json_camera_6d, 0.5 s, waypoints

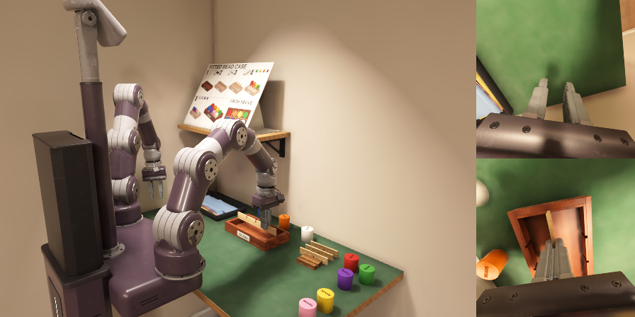R 100 245 1293, 0 97 24, -77 15 -62, 3. L -346 157 1492, 4 97 24, -99 8 -14, 27. Base. Camera 613, 0 -97 -24
{"right": {"position": [0.100, 0.245, 1.293], "rotation": [0.641, 0.180, -0.746, -0.767, 0.154, -0.622], "gripper": 0.003}, "left": {"position": [-0.346, 0.157, 1.492], "rotation": [0.159, 0.229, -0.960, -0.986, 0.080, -0.144], "gripper": 0.027}, "base": [0.000, 0.000, 0.000]}

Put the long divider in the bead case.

{"right": {"position": [0.101, 0.251, 1.294], "rotation": [0.634, 0.182, -0.751, -0.773, 0.153, -0.616], "gripper": 0.000}, "left": {"position": [-0.346, 0.157, 1.491], "rotation": [0.159, 0.230, -0.960, -0.986, 0.079, -0.144], "gripper": 0.027}, "base": [0.000, 0.000, 0.000]}
